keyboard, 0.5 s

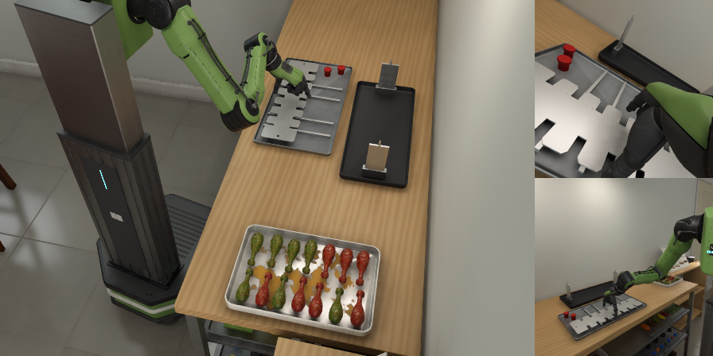R 72 1160 1432, 4 100 8, 97 -2 -25, 70, tips 15 -12 123, 15 104 124, 6 43 74, -10 40 66. Base. Camera 1200, -1 74 67, 100 1 0

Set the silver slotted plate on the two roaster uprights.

> f15 j1 x9 thumb 0 10 2 index -1 -6 2
